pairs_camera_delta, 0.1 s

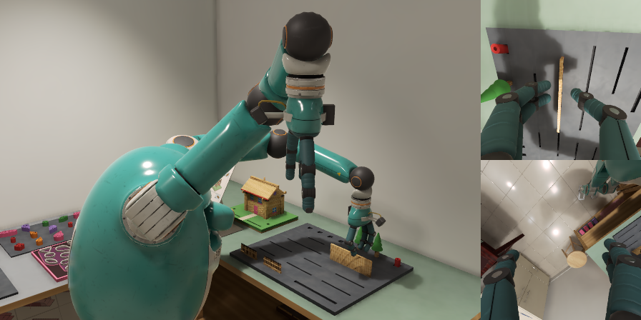R 100 42 793, 0 96 28, -1 -28 96, 126, tips 0 -75 146, 12 74 147, -12 74 147. L 369 277 1526, 4 95 32, -77 23 -59, 30, tips 0 24 146, 12 -23 146, -12 -23 146. Base. Camera 789, 0 -96 -28

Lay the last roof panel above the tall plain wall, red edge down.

R: position x=+0 y=+0 z=+0 | L: position x=+0 y=+6 z=+3 rotation rx=+0.0 ry=+0.0 rz=-0.1 grip=-6 thumb thumb_x=+0 thumb_y=-5 thumb_z=+0 index index_x=+0 index_y=+4 index_z=+0 middle middle_x=+0 middle_y=+4 middle_z=+0 | base forward=+0 left=+0 turn_left=+0.0
